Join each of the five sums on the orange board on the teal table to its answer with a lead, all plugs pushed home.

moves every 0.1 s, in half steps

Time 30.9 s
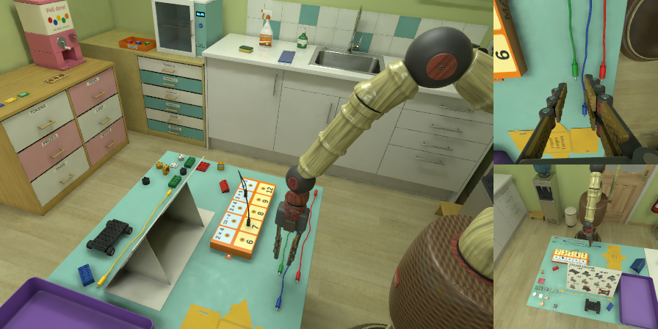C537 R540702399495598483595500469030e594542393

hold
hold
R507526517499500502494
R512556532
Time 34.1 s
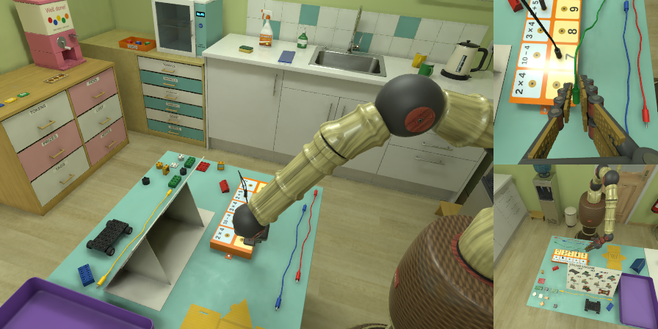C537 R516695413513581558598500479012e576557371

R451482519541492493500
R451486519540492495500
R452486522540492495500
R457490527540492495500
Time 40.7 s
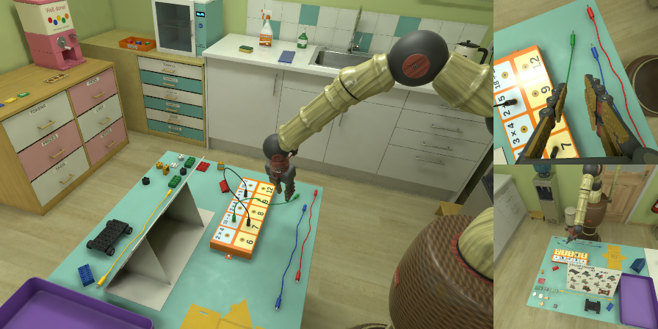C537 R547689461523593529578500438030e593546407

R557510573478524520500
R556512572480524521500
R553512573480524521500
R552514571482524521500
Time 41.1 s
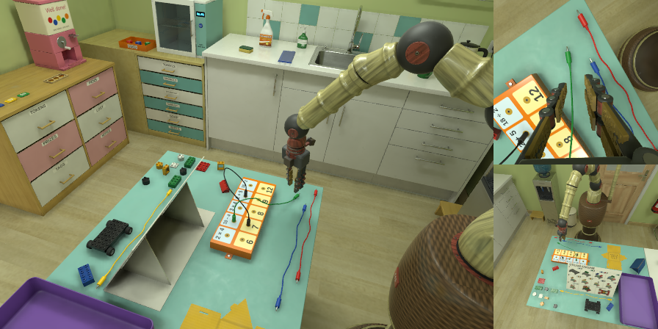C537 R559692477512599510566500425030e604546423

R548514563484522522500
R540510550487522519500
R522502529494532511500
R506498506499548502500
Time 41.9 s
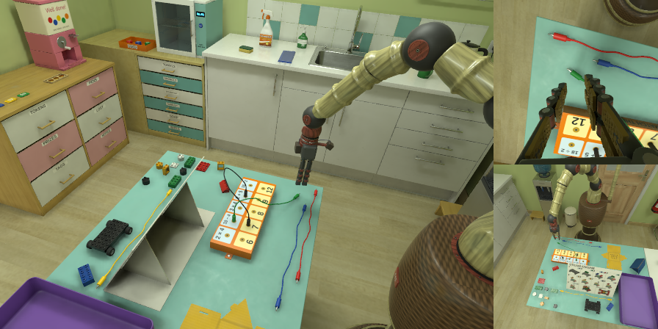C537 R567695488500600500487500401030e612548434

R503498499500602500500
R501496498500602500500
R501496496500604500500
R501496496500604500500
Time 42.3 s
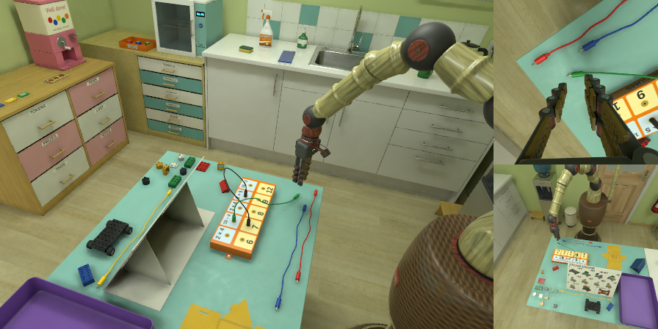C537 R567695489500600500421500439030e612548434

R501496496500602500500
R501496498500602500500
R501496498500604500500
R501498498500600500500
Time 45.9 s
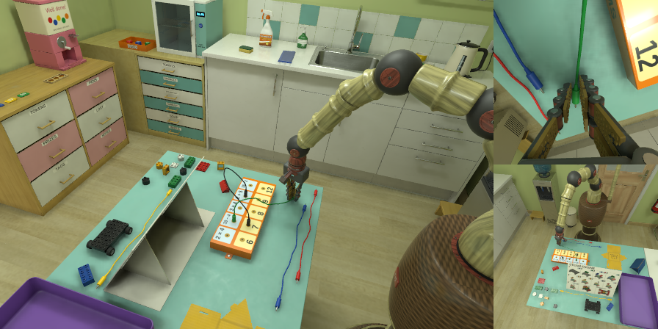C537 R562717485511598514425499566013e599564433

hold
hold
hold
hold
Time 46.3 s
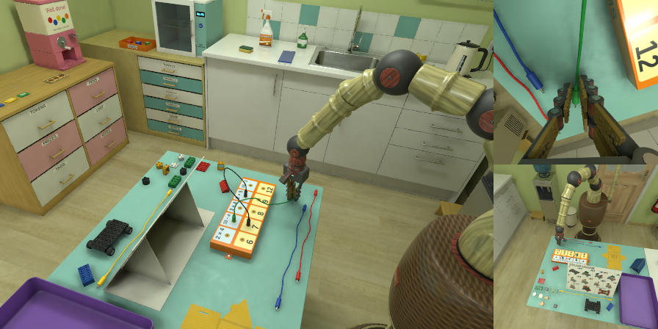C537 R562717485511598514425499566012e599564433

hold
R501482492495502502500
R495466484489502509500
R482452473481506517500
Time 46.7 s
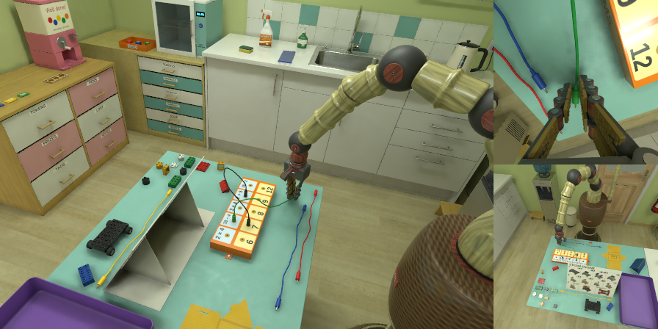C537 R561713483507599508426500567012e601561432

R472452459475510523500
R464454452473510524500
R461458448472512526500
R461462447474512527500
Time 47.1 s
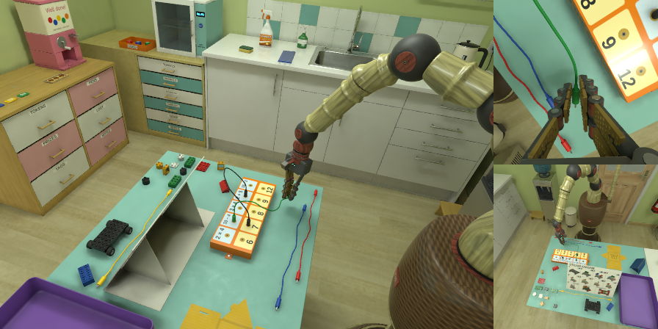C537 R553705472489599489432500573012e605554432

R461462447476512528500
R462466445475514529500
R461468447475514529500
R461474447477514530500
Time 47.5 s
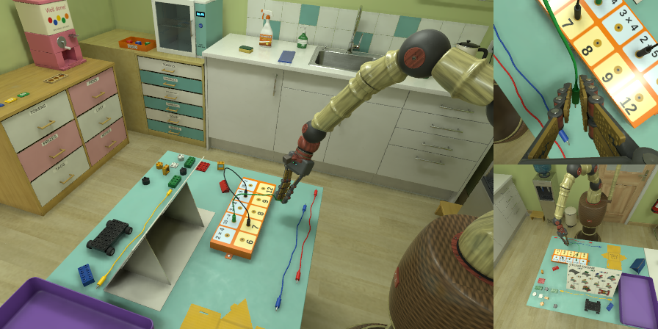C537 R546699462470592476438500579012e610551431

R461476447479516529500
R464480445479516529500
R464482445481516531500
R463486443481516531500
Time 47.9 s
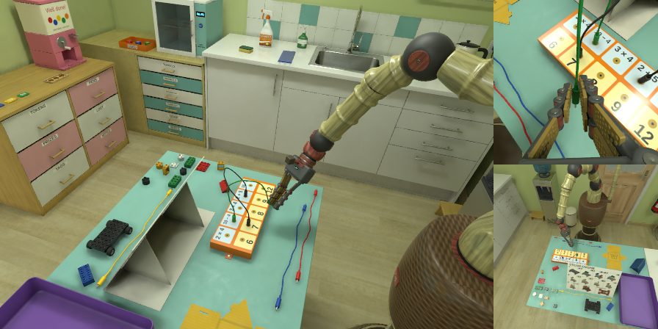C537 R537695450446577468449500586012e612552430

R464488443483516532500
R464490445485516533500
R464494445485516533500
R462496445485516533500
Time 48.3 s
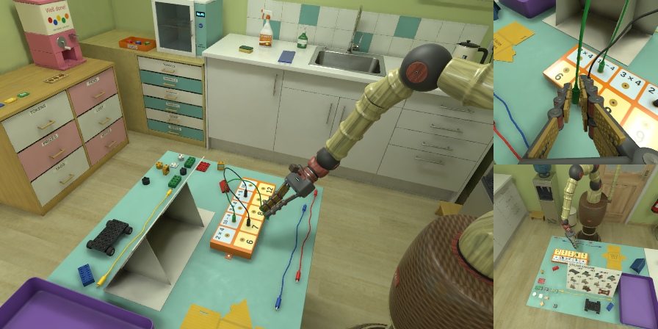C537 R529694438426558467459500591012e612558428

R461498447486518533500
R461500448488516534500
R460502450488516534500
R457506458488514536500
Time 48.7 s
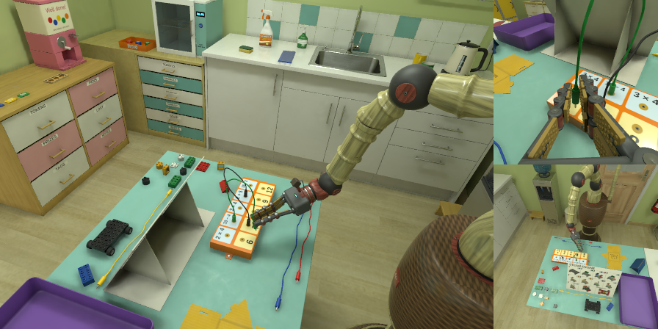C537 R519695428411536472471501596012e607569424

R456512468490510535500
R463516479493506527500
R472516488496504518500
R487510494499502510500
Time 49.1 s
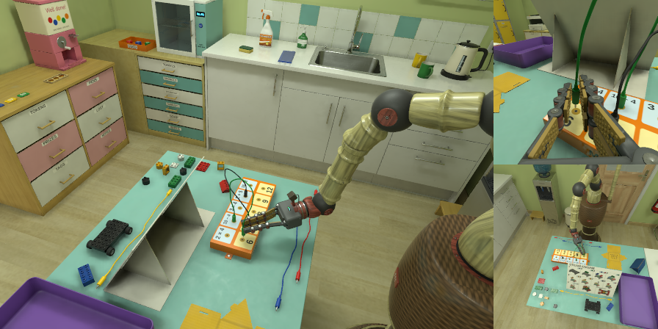C537 R512699424405518475474500597012e600585423

hold
hold
hold
hold
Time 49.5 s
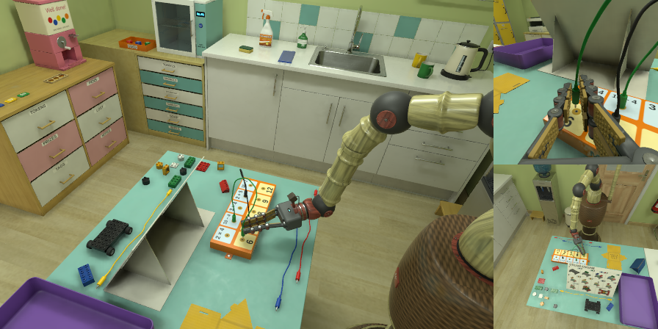C537 R512699424405517475475500597012e600586423

hold
hold
hold
hold
R501502496506500502500
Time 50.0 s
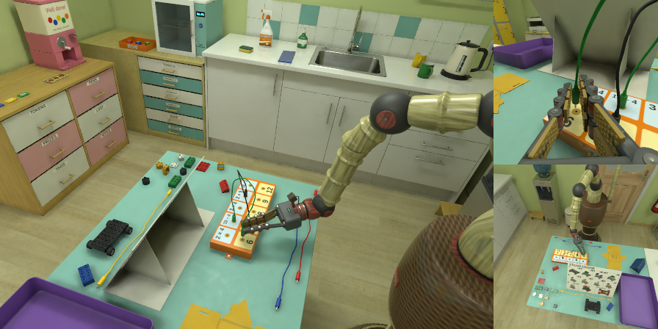C537 R512699424405517475475500597012e600586423

R500508494512500502500
R501508496509500503500
R501506498
R503506499
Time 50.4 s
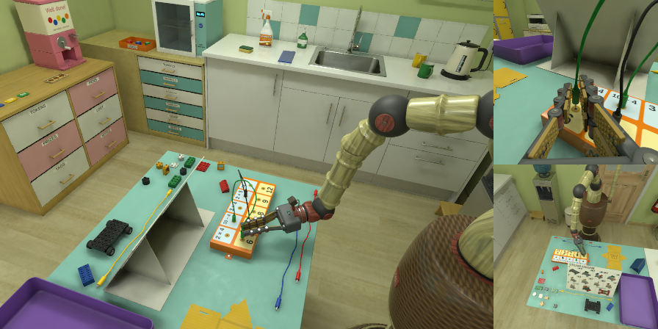C537 R512701423405517476475494597012e599588423

R503504499
R502504501
R501504498
R501502498
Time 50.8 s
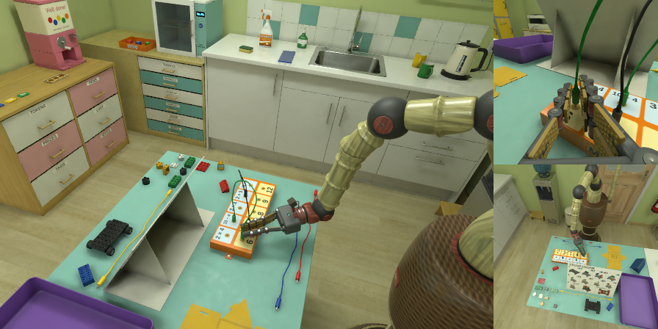C537 R512703423404517476475494597012e599590423

R501502498501500498500
hold
hold
R503506497
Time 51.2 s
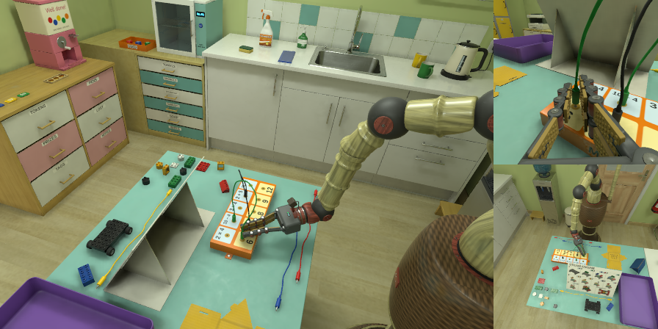C537 R512703423405517476474494596012e599590423

R503510497
R503514497
R506514496
R506518496
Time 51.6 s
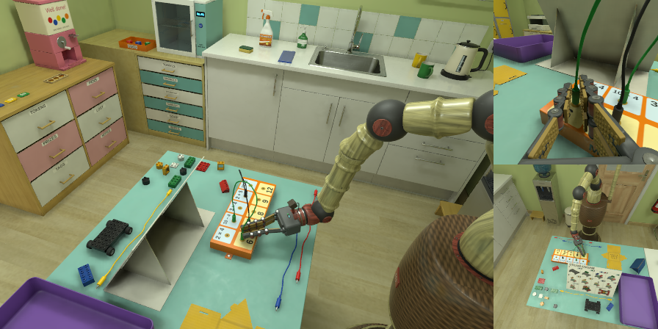C537 R512704423404516476474493596012e599592423

R504520495
hold
R504512495
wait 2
R503504497
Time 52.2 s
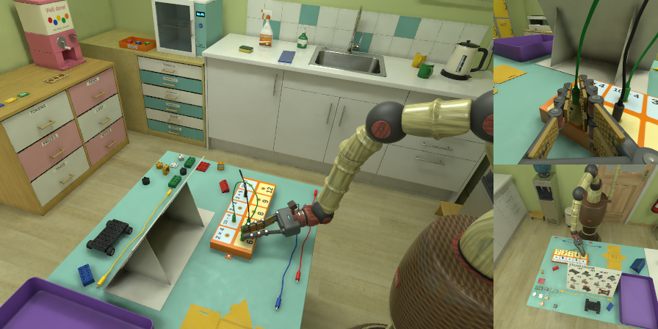C537 R512706423404516476475494596012e598594424

R501496498501500496511
R501494498
hold
hold
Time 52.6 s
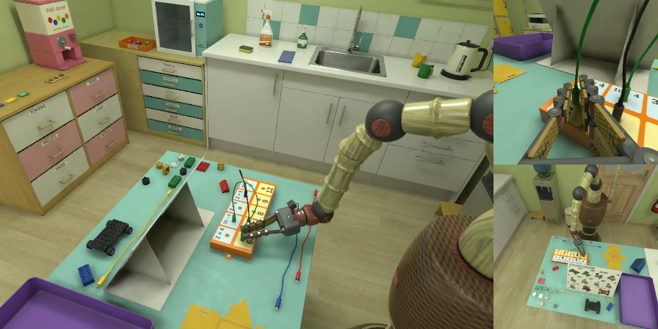C537 R512706423404517476474494596013e598592423

hold
hold
R506494500501500498507
R528480505503500486500
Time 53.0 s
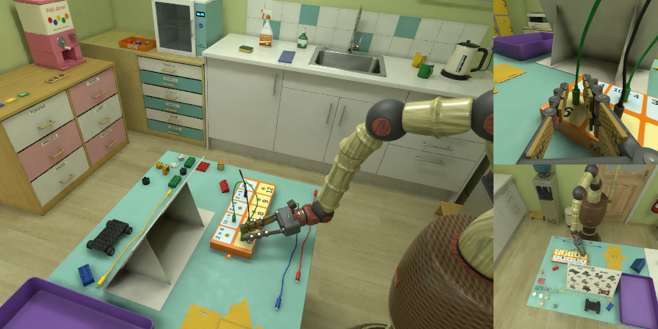C537 R512705423405518476474493596026e599591423

R550466515505498474500
R559460525507492468500
R557466530510486465500
R551472537510482465500
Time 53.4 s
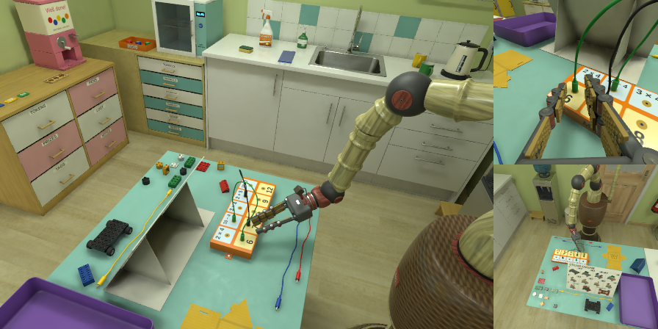C537 R523698428412539473468495595030e607571425

R548478538509480467500
R546482539511480468500
R544482538513478468500
R542482538515478469500
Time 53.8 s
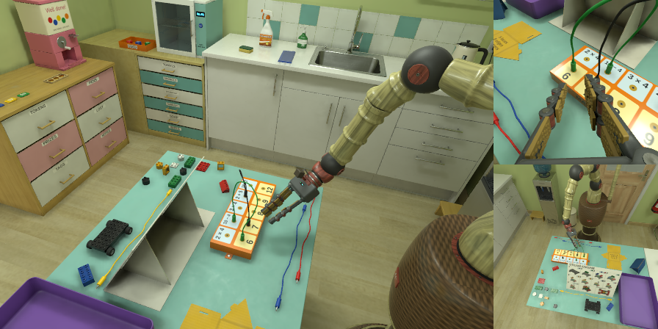C537 R533695436429561465454497588030e613558427

R541484540517478470500
R541486540517478470500
R542488538517478470500
R542490538518478472500
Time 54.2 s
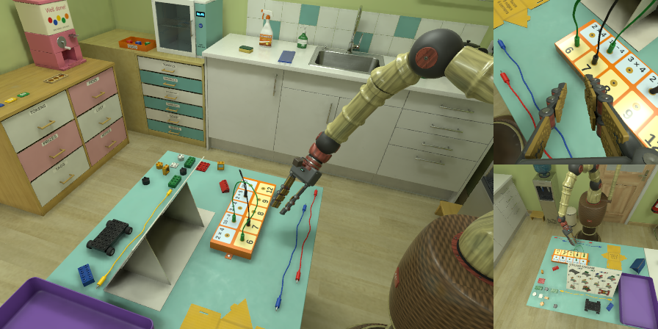C537 R542692445450578464439498580030e614549428

R542492538520478473500
R543494536522478474500
R543496536524478474500
R543498536526478475500
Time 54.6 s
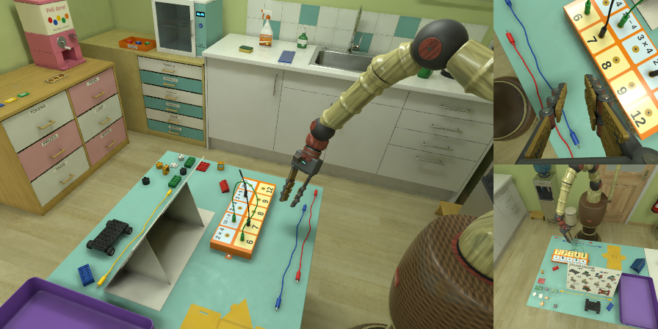C537 R551692454471591470427499569030e614544427

R544500538525478477500
R545502536527478477500
R547506535527478477500
R545506535528478480500
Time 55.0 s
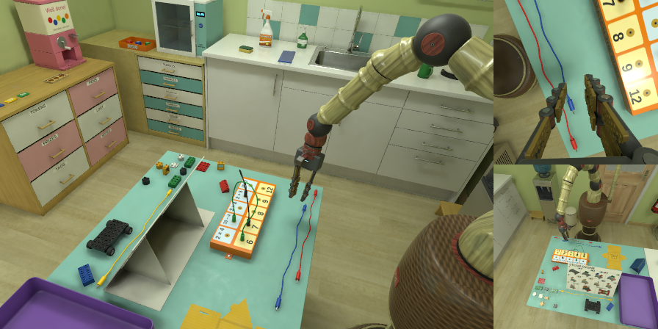C537 R561693462490598485417500556030e613542425

R545508535529478483500
R544512532531478483500
R541516529529478484500
R531526521525480488500
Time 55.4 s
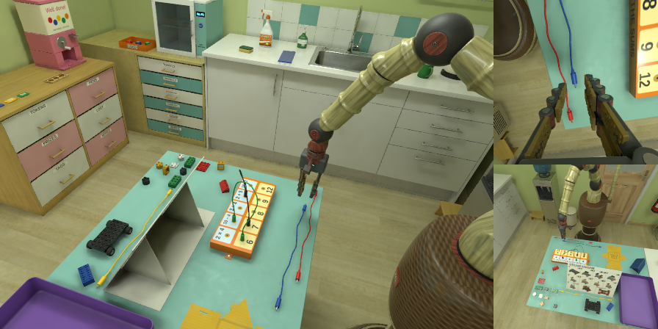C537 R570696470503600506409500542030e612541422

R520536511522482491500
R510526501515488494500
hold
hold
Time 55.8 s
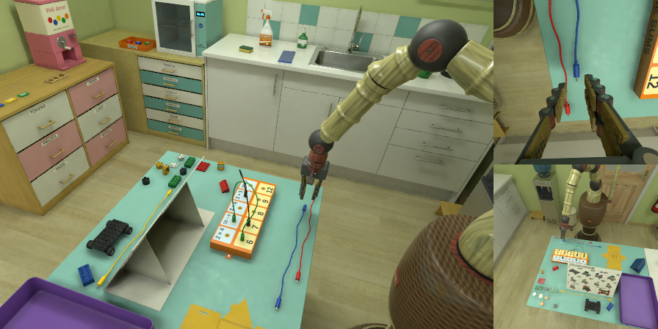C537 R573701471506598517406500534030e610544421

hold
hold
hold
R493528483500500500494
